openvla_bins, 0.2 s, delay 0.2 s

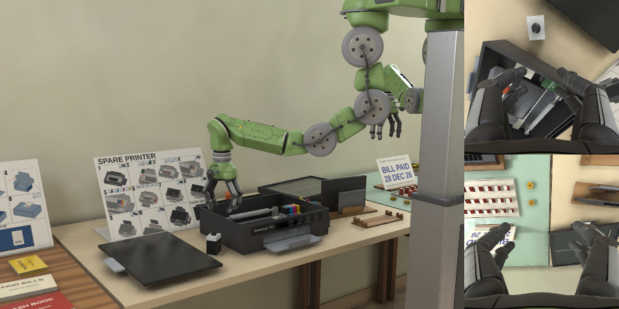R 650 -81 2110, -1 98 17, -83 9 -55, 99, tips 19 -58 146, 18 58 146, -18 57 147, -18 -57 146. L -30 166 1595, 1 98 18, -89 -7 45, 47, tips 19 32 147, 18 -32 146, -18 -32 147, -18 32 147. Base. Camera 567, 0 -99 -17

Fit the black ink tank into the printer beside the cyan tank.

128 128 128 128 128 128 200 128 128 128 128 128 128 128 128 128 128 128 128 122 135 110 127 122 126 96 128 128 128 128 128 128 128 128 128 128 128 128 128 128 128
